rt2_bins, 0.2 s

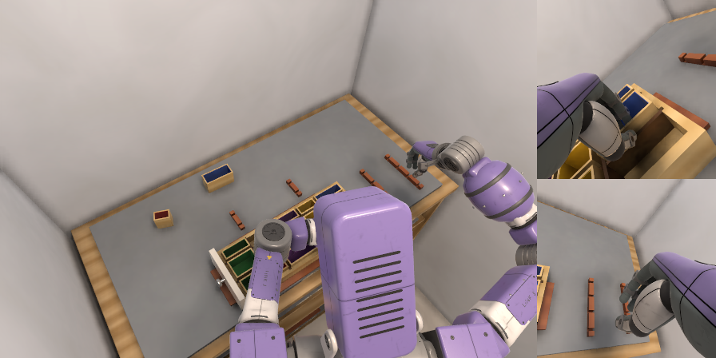R 572 -299 265, 0 0 -100, 100 0 0, 16, tips 14 34 124, 21 67 125, 4 62 125, -10 40 66. L 554 -124 77, 25 10 -96, -94 -22 -26, 6, tips 17 -40 120, 20 -63 124, 4 -60 122, -10 -40 66. Base. Camera -25 179 1104, 58 -5 -81, -8 -100 0

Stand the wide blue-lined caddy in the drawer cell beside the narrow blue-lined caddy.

0 128 128 128 128 128 128 213 128 128 128 128 128 128 128 128 128 128 128 128 128 128 128 128 128 128 211 126 133 130 129 126 128 127 127 129 128 128 128 128 128 128
